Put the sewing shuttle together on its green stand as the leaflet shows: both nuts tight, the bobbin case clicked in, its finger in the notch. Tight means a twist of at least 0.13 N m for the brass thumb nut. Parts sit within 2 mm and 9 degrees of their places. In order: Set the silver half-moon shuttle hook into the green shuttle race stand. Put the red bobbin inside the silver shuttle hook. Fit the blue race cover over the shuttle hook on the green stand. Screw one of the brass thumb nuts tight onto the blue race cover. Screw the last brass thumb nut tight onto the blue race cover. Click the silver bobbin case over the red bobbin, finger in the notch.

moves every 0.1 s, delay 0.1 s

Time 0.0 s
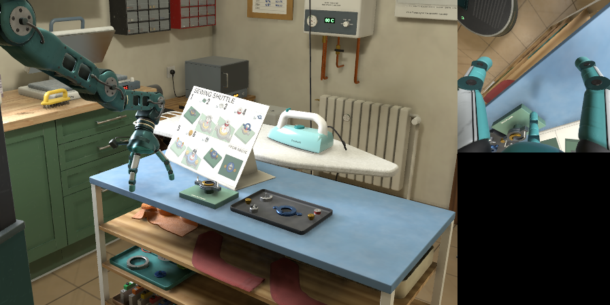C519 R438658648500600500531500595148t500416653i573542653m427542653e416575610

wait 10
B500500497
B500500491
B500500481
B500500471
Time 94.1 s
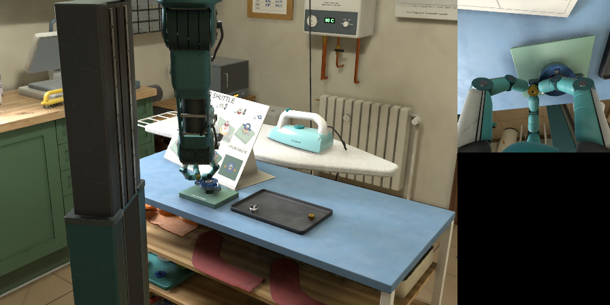C519 R481659650500600501525501403020t500481636i515509636m484509636e485604566

R504485497
R514480492
R525479486
R538484479
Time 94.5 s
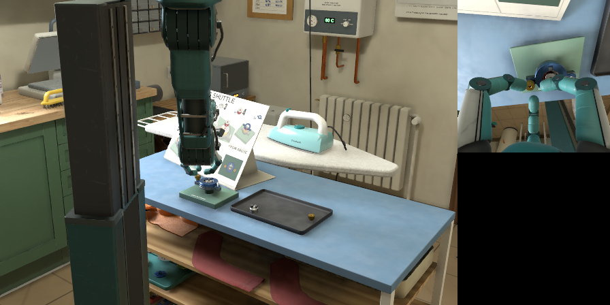C519 R483653648500600501525501403026t500478637i518510636m481511636e486604565

R549490473
R555495470
R555498470
R554499471
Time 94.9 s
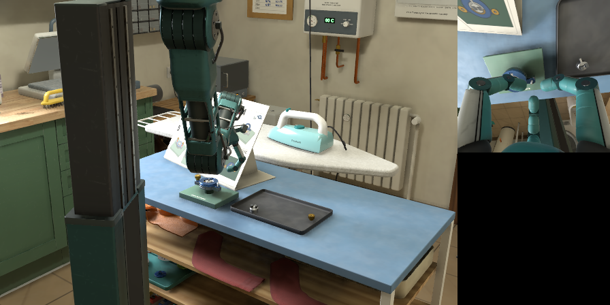C519 R503648637500600501525501403027t500478636i518511636m481511636e493607558

R554500471
R554502471
R554503471
R555505470
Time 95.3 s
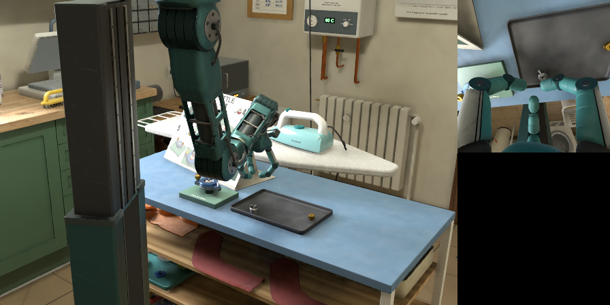C519 R527648625500600501525501403027t500478636i518511636m481511636e499608552

R554507471
R553510472
R551514472499500499500
R541519477
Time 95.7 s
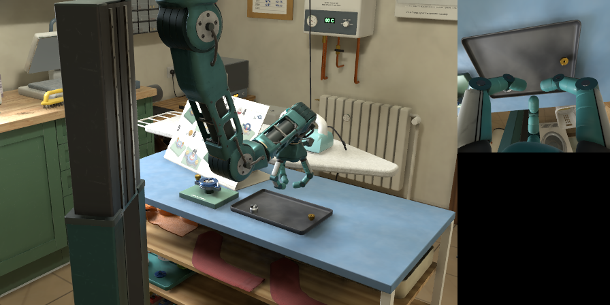C519 R554652610499600501525501403027t500478636i518511636m481511636e511606550

R530522483
R518521491
R508518496
R502510499
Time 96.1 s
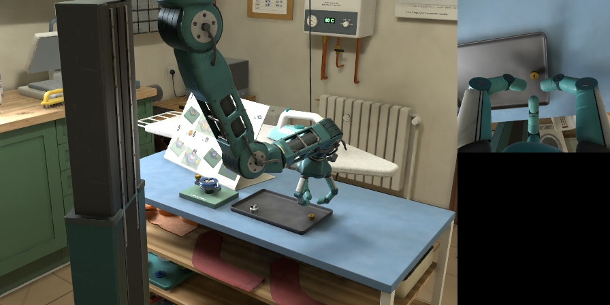C519 R565660604500600500525500403027t500478636i518511636m481511636e516604550

R500503500
hold
hold
R498506501
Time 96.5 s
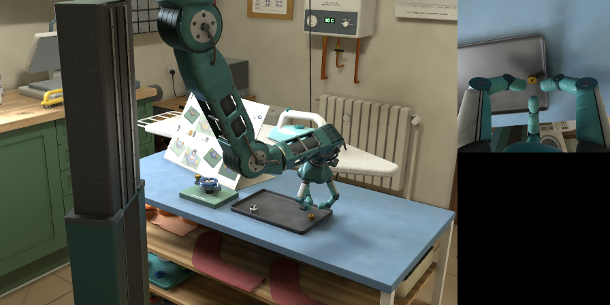C519 R566663604500600500525500403027t500478636i518511636m481511636e516604550

R497512502
R498514501
R499513500
R500511500
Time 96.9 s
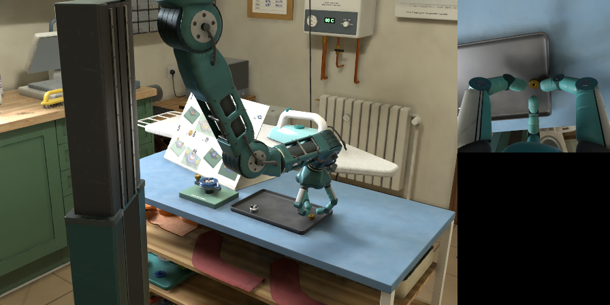C519 R565668605500600500525500403027t500478636i518511636m481511636e516604550

R500508500
hold
hold
Rt500504500i498499500m502499500
Rt500506500i496498500m504498500
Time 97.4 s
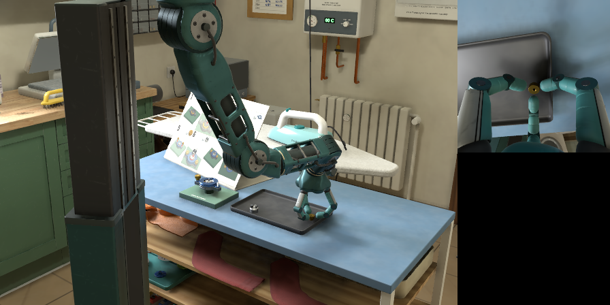C519 R565670605500600500525500403027t500478636i518511636m481511636e516604550

Rm504498500
Rt500504500i496498500m504497500
Rt500504500i496498500m504497500
Rt500499500i500500501m504497500
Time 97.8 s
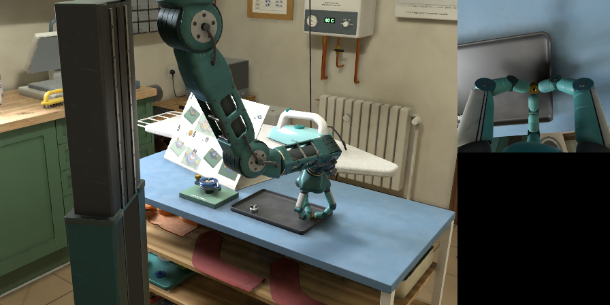C519 R565670605500600500525500403016t500484637i514508636m485508637e516604550

Rt500500499i499500500m501500500
Rt500502498i496498497m503498497
R500501500t500504498i495497497m504498497
hold
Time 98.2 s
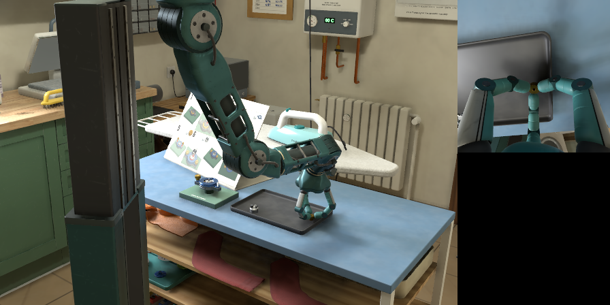C519 R565670605500600500525500403015t500485636i514508637m487508637e516604550

hold
R500498500
R500494500
R498485501500499500500m504498497
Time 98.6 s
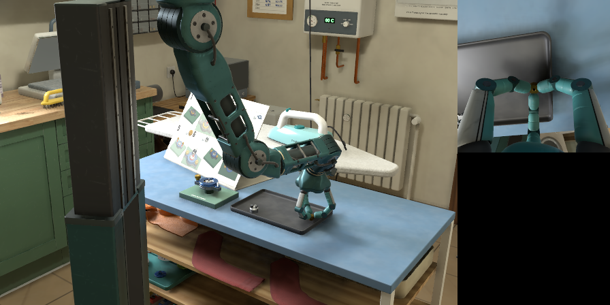C519 R565670605500600500525500403013t500486636i513508636m487507636e516604550

R496476502500497500500t500503498i495497497m505497497
R489469506500492500500
R480464510500486501500
R468466516500479501500
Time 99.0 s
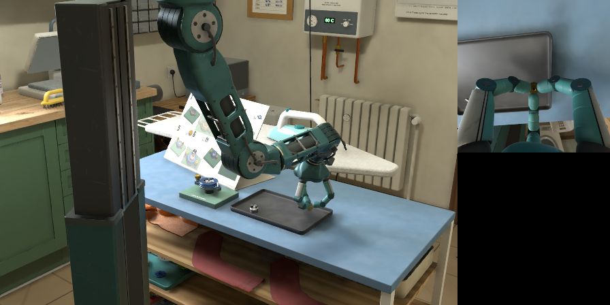C519 R563660606500600500530500405013t500486636i513508636m487507636e515605550

R459472521500472500500t500504498i494497496m506496496
R452480523499468500500t500505497i493496495m507496495
R448487524499467500500
R447493525500468501500
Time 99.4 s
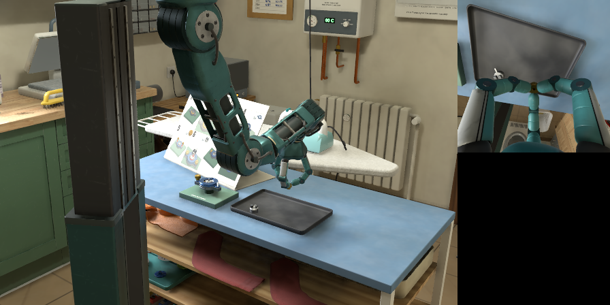C519 R546648614501600500565500424013t500486636i513508636m487507636e511604555

R447496525500469501500
R448498525500470501500
R448500526500471501500t500504497i494497496m506497496
R448503526501473500500i493496495m507496495
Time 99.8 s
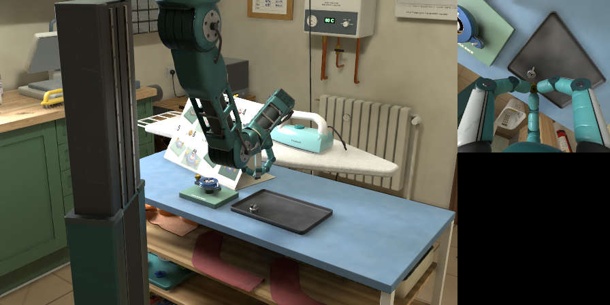C519 R522646624501600500592499462013t500486636i513508636m487507636e506603563

R451505524502474500500i494497496m506497496
R458509519501476501500i494497496
R468512515500480501500i494497496
R479514509499486501500t500505496i493497495m507496495
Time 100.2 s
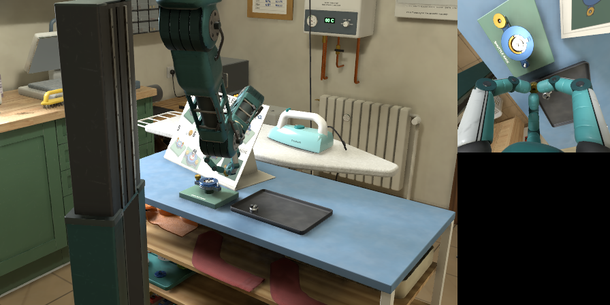C519 R501648635501600501600499501013t500486636i513508636m487507636e499600572

R489513504499491500500i492496495
R496508501500495500500t500504497i494497496m506497496
Rt500503498i495498497m505497497
Ri495498497
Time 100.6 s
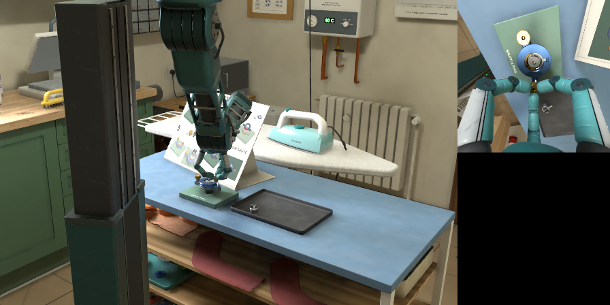C519 R495653637500600500599500517013t500486636i513508636m487507636e497598576

Ri495498497
Ri495498497
R502500500
R504500499
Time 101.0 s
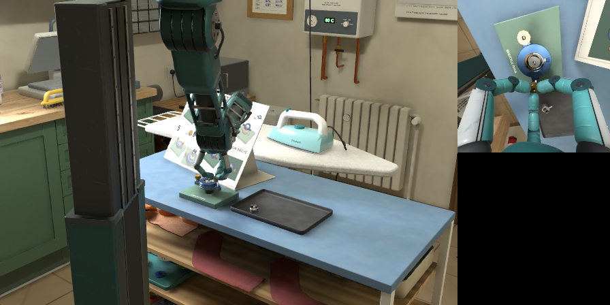C519 R495654637500600500599500517013t500486636i513508636m487507637e497598576

R504501499
hold
R500502500
R500504500
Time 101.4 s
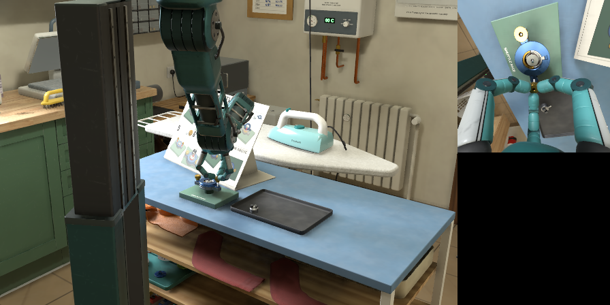C519 R496654637500600500599500517013t500486636i513508636m487507637e497598576

R500505500
R500505500
R500504500
R500504500
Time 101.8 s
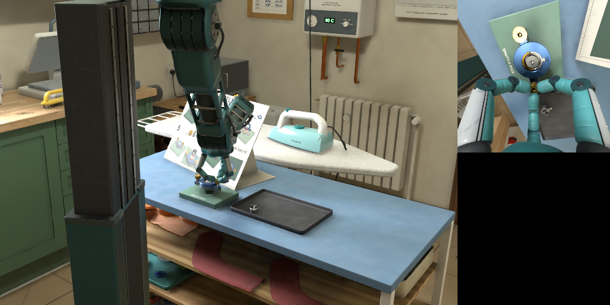C519 R496656637500600500599500517013t500486636i513508636m487507637e498598576

hold
Rt500504497i494498496
Ri494498497
Ri494498497
R500501499500502500500t500505497i493497496m507496496
R500501499500519500500t500509494i488494491m511494491
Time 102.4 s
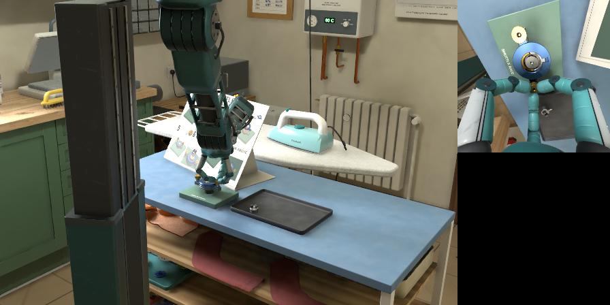C519 R496657637500600500599500517013t500486636i513508636m487507636e498597576

R500502499500538500500t500512491i483492486m516491486
R500501499500548501500i483491486m517491486
R500501499500550501500i483491486
R500501499500550500500i483491486
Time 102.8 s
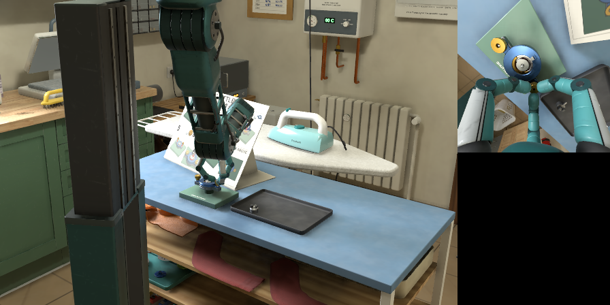C519 R496657637500600500596500470013t500486636i513508636m487507636e496602568

R500501499500550500500i483492486
R500501499500550500500i483492486
R500501499500548500500t500510493i486493490m514492490
R500501499501531500500t500504498i494497497m506497497
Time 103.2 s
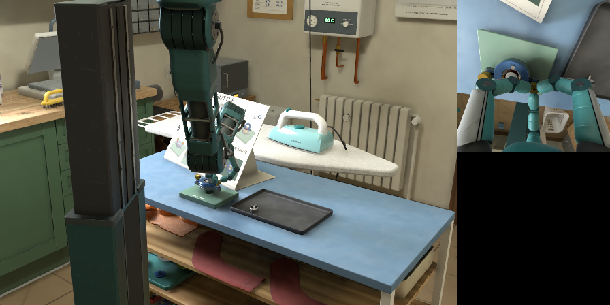C519 R496657637500600500542500409013t500486636i513508636m487507636e491608557

R500501499501512500500t500499500i501500500m499500500
hold
Rt500498500i502501500m498501500
Rt500497500i503502500m497502500
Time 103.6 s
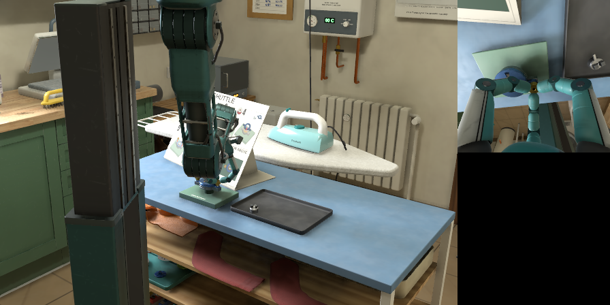C519 R496657637500600500524501403013t500485636i513508636m487507636e490608555

Ri502501500
Rt500498500
hold
R500502501
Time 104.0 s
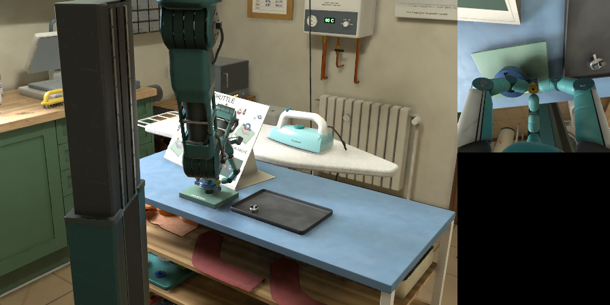C519 R496657637500600500524500403019t500482636i516509636m484509636e490608555

R500504501500498500500
R500503500500483500500t500499501
R500501500500466500500
R501500500500458500500
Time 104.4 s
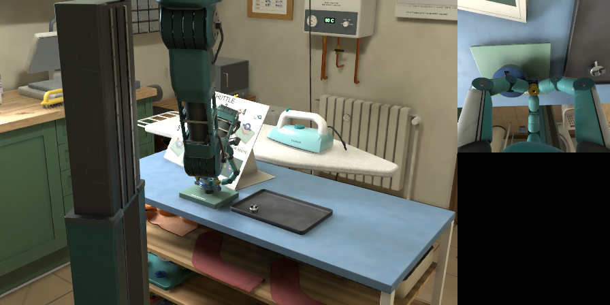C519 R496658637500600500548500412020t500481636i516509636m484509636e492607557

R501499501500456500500
R500499501500455500500
R500500500500456500500
R500500500500456500500
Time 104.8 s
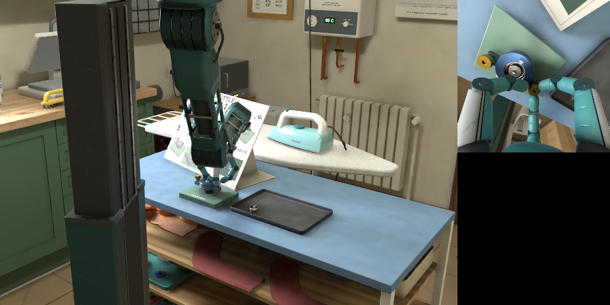C519 R496658637500600500589500454020t500481637i516509636m484509636e495605564

R500499501500456500500
R501499501500456500500
R500500500500458500500t500503500i498499500m502499500
R499500500499474500500t500502499i499499499m501499499
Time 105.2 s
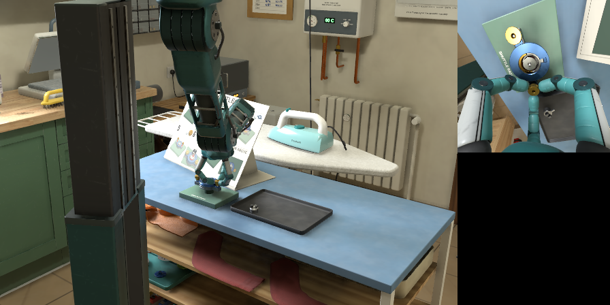C519 R497658637500600501598500518020t500481637i516509636m484509636e498598575

R500500500499494500500t500505497i493496496m507496496
R501500500500520500500t500509494i488493491m512493491
R501500500500543500500t500509494i488493491m513493491
R500499499500553500500t500507496i490494494m510494493
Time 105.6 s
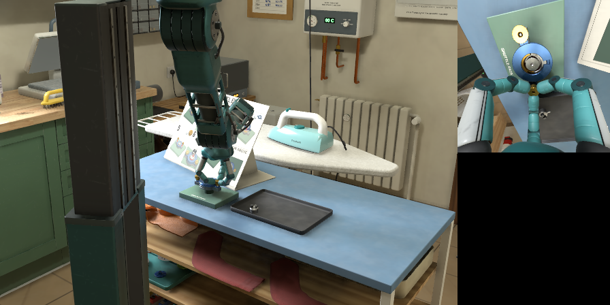C519 R497658637500600500599500512014t500485635i513507635m487508635e498597577

R500499499501555500500t500508495i489494492m512493491
R500499499501556500500t500509494i487493490m514492489
R500499499500556500500t500510493i486492489m515491488
R500499499500555500500
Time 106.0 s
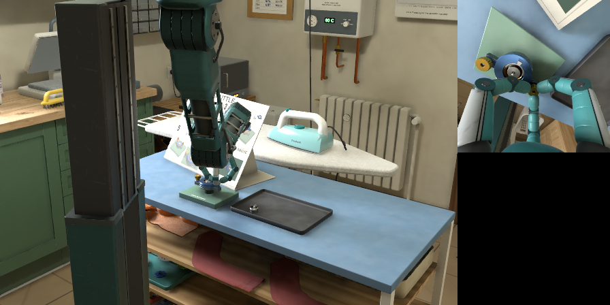C519 R497658637500600499569499427013t500485635i513507635m487508635e493606561

R499499499501552500500t500508494i488493491m512493490
R499499500501533499500t500503498i495497497m505497497
R499499500501509499500t500499500i501500500m499500500
R500500500500481500500
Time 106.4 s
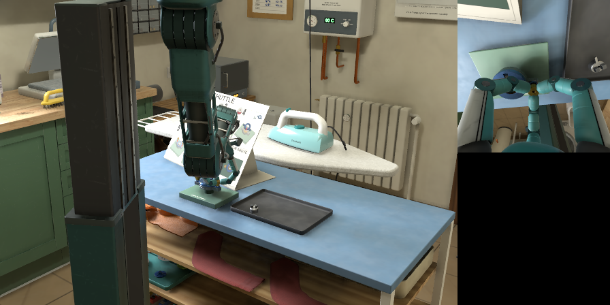C519 R497658637500600500526500404014t500485635i513508635m487508635e490608556

R500500499500457500500t500498500i501501500m499501500
R500500500500447500500
R500500500500445500500
R501500501500445500500i500500499
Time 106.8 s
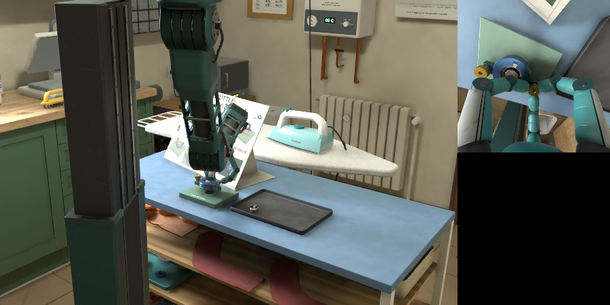C519 R496658637500600500578500437018t500482635i515509636m485508636e493606561

R501500501500446500500
R500499500500445500500
R499499500500447501500t500502501i499500501m501499501
R499499500500466501500t500501500i499499500m502499499
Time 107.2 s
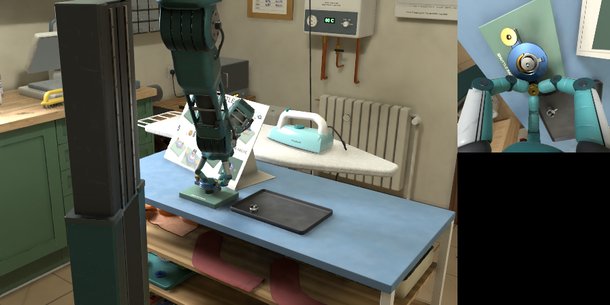C519 R497658637500600500599500514018t500482635i515509635m485509636e497599574

R500499500500492500500t500506497i492495495m508495494
R501500500500520500500t500510493i487492490m514492489
R500500500500543500500t500507495i490494493m511494492
R500500500500553500500t500507496m511494492
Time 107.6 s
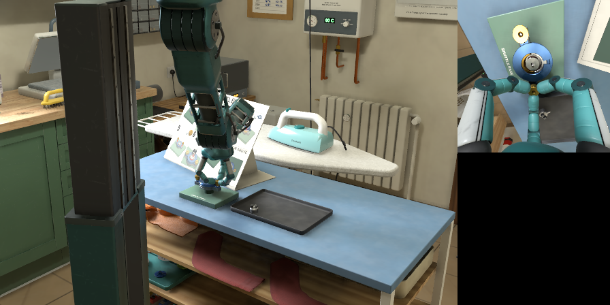C519 R496658637500600500599500512014t500485635i513508634m487508635e498597577

R500500500500555500500t500508495i489493492m513493491
R500500499500555500500t500509494i487492490m514492489
R500500499500555500500t500510493i486492489m515491488
R500500499500555500500
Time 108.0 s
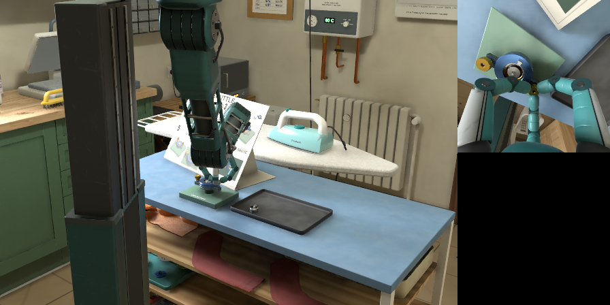C519 R497658637500600500569500427013t500485635i513508635m487508635e493606561

R500500500500552500500t500508495i489493492m512493491
R500500500501533500500t500503498i495497497m505497497
R500500500501508500500t500499500i501500500m499500500
R500500500500480500500
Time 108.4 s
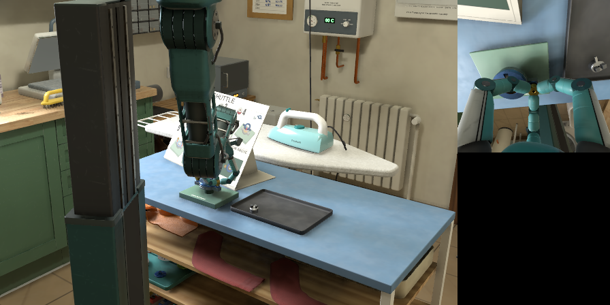C519 R496658637500600501527501404014t500485635i513508635m486508635e490608555

R500500499499457500500t500499500i501501500m499501500
R500500499500447500500
R500500500500445500500
R500500500500445500500t500500499
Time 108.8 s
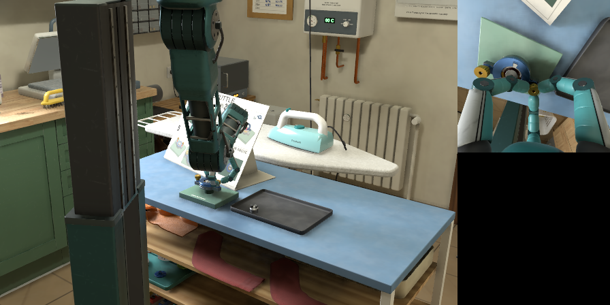C519 R496658637500600500578500437017t500483635i515509635m485508636e493606561

R500500500500445501500
R500500500500445501500i500500499
R500499501500448500500t500501502i501501501m501499501
R499499501500467500500t500500501i499499500m502499500
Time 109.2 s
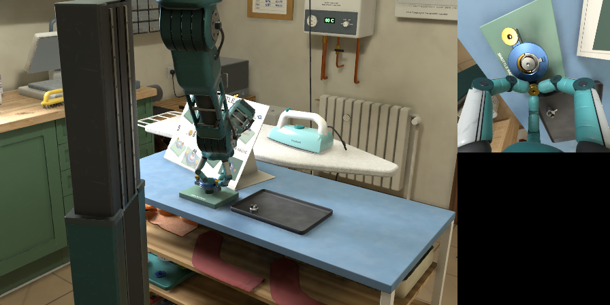C519 R497658637500600501597500524018t500483635i515509635m485508636e498597577

R500499500499492500500t500506497i492495495m508495494
R501500499500520500500t500510493i486492490m514492489
R500500500500543500500t500507495i490494493m511494491
R500500500500553500500t500507496i490494493m511494492
